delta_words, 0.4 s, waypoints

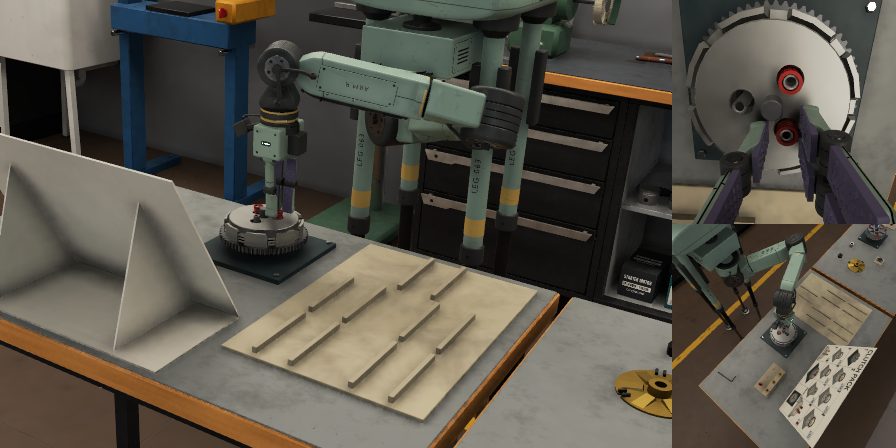R -72 567 1451, 0 100 0, 45 0 89, 23. Base. Camera 655, 2 38 92, 100 -5 0

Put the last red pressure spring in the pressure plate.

R left 74 up 22 away 18 ccw 28 open 5 B500500500
